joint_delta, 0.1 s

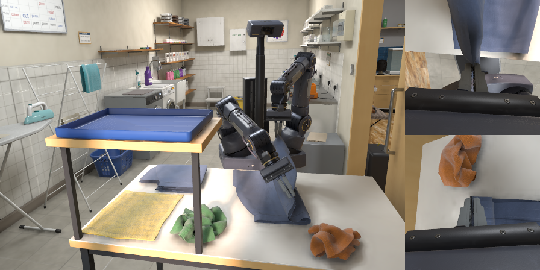R joints -3 63 7 44 -5 39 13, 780 -77 908, 55 39 -74, -4 -87 -49, 4. L joints -60 24 -23 98 -7 72 25, 355 -1 1002, 0 0 -100, -28 -96 0, 3. Torso joints 441. Base. Camera 1790 -434 1415, -96 5 -27, 6 100 -3

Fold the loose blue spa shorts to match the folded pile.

R466518472461485524534497 L518469491493485530472497 B500500500
